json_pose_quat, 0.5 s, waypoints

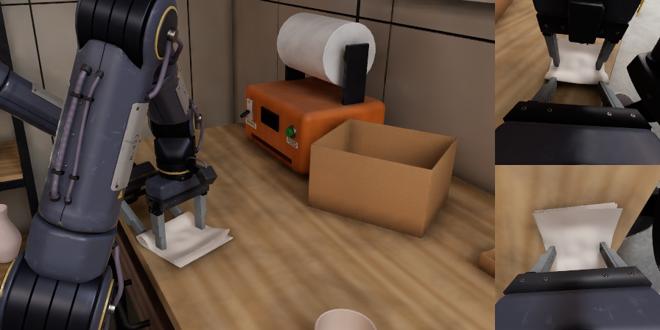R 398 -197 894, 0 0 -100, -92 39 0, 86. L 421 -137 897, -33 -78 -53, -92 39 0, 80. Camera -334 -585 1383, 87 30 -40, 33 -94 0
{"right": {"position": [0.398, -0.197, 0.894], "rotation": [0.001, 0.553, -0.833, 0.001], "gripper": 0.086}, "left": {"position": [0.421, -0.137, 0.897], "rotation": [0.403, 0.484, -0.729, 0.267], "gripper": 0.080}}

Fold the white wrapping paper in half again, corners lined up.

{"right": {"position": [0.400, -0.190, 0.892], "rotation": [-0.001, 0.553, -0.833, 0.000]}, "left": {"position": [0.421, -0.139, 0.897], "rotation": [0.402, 0.485, -0.729, 0.267]}}
